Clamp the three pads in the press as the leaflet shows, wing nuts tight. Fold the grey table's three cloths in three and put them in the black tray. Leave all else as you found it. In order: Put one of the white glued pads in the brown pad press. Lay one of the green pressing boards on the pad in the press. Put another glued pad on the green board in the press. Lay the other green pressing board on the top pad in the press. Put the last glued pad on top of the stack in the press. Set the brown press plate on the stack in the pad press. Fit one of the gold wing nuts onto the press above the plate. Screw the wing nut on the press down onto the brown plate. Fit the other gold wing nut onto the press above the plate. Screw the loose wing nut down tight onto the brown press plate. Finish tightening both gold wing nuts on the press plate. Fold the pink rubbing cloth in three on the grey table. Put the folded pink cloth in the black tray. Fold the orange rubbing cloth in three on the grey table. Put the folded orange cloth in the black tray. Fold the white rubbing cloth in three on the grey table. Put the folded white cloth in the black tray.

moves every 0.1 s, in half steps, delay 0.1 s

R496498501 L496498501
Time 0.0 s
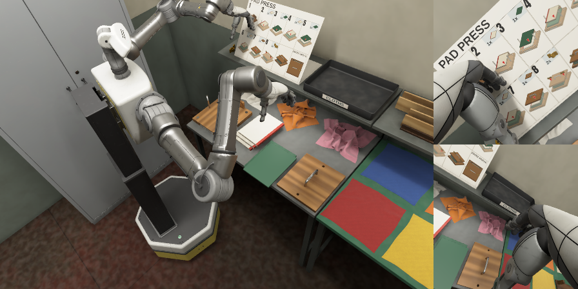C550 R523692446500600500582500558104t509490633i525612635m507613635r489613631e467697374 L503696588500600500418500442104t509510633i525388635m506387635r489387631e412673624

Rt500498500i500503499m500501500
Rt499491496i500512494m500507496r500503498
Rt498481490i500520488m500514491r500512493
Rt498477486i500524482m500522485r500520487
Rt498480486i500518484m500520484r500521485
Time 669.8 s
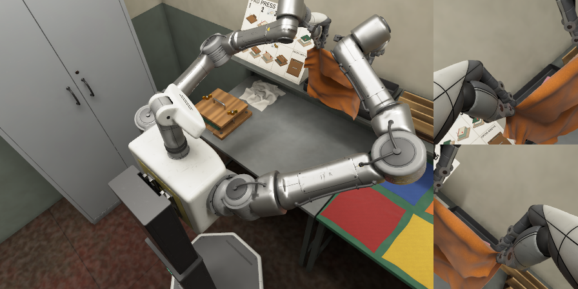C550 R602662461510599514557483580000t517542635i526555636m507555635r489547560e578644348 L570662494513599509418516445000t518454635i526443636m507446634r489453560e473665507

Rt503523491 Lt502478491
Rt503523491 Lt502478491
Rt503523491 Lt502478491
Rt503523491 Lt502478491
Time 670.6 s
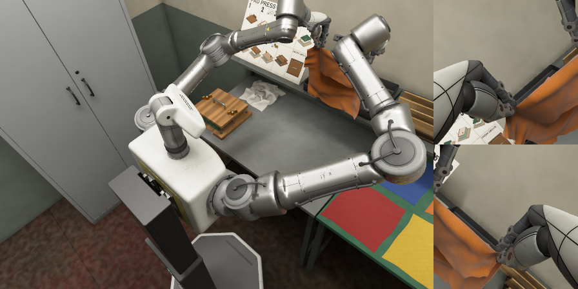C550 R601662462510598514557483580000t517542635i526555636m507555635r489547560e578644348 L570662495514599509418516445000t518454635i526443636m507446634r489453560e473665508

Rt503523491 Lt502478491
Rt503523491 Lt502478491
Rt503523491 Lt502478491
Rt503523491 Lt502478491
Rt503523491 Lt502478491
Rt503523491 Lt502478491
R499496504t503523491 L499494504t502478491
R506494513502500500500t503523491 L506490513502500498500t502478491
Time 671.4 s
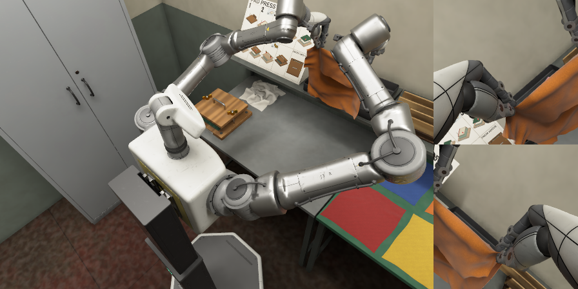C550 R602662462510598514557483580000t517542635i526555636m507555635r489547560e578644349 L570662495514599509418516445000t518454635i526443636m507446634r489453560e473665507

R512492524502500498500t503523491 L512486522t502478491
R519492532t503523491 L517484531503500496500t502478491
R522492536503500496500t503523491 L522484536503500494500t502478491
R526492539505500497500t503523491 L524488540503500494500t502478491
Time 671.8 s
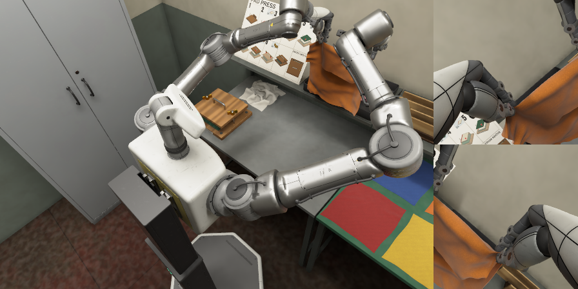C550 R606661468511598515557481580000t517542635i526555636m507555635r489547560e578644355 L574659501515598511419519445000t518454635i526443636m507446634r489453560e474663506

R528494541507500495500t503523491 L526492539503500494500t503478491
R530496540t503523491e499506542 L526494537503500494500t503478491
R531500536505500495500t503523491e499506540 L527498533505500493500t503478491
R529502533505500495500t503523491 L525502531505500493500t503478491
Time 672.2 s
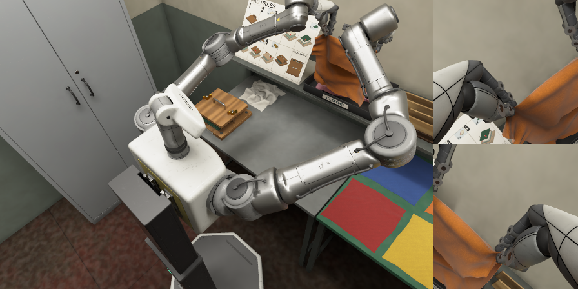C550 R613660476513597518557478579000t517542635i526555636m507555635r489547560e578645362 L581659509518598512419522445000t518454635i526444636m507446634r489453560e476662504

R529512533507502495500t503523491 L523512530503500492500t503478491
R529524531507502495500t503523491 L524524528503500494500t503478491
R528536529507500495500t503523491 L522534526505500495500t503478491
R524540526t503523491 L522538524505500495500t503478491
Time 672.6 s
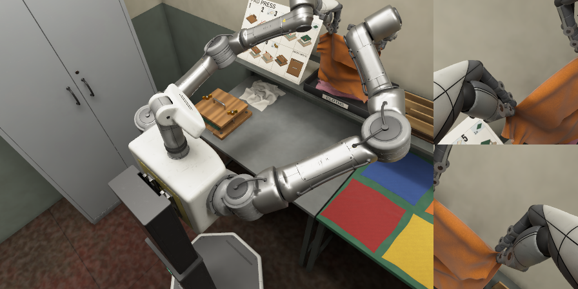C550 R619664482516596521557473578000t517542635i526555636m507555635r489547560e579648367 L586662514521597514420526446000t518454635i526444636m507446634r489453560e478664503

R522542524505500497500t503523491 L519540521503500492500t503478491
R518544523505500495500t503523491 L515542519t503478491
R517544521505500495500t503523491 L513544520503500494500t503478491
R517546519505500497500t503523491e505528521 L515546519503500494500t503478491e506528503
